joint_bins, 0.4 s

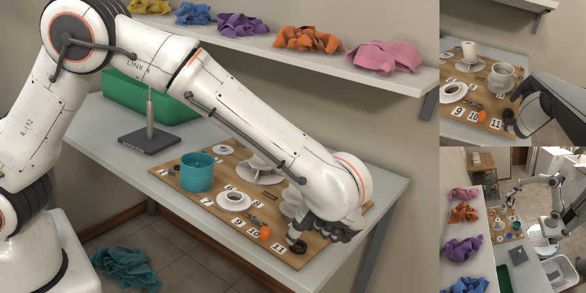R joints 45 24 97 32 69 -91, 574 -262 59, -2 37 -93, 99 10 2, 28, tips 21 32 176, 25 101 178, 6 62 105, -14 57 94, -30 55 84. Torso joints 373. Base. Camera 19 -666 572, 54 71 -44, 82 -57 8

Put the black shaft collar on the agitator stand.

128 129 128 128 128 128 52 128 128 128 129 128 128 127 128 128 128 128 128 128 128 128 128 128 128 128
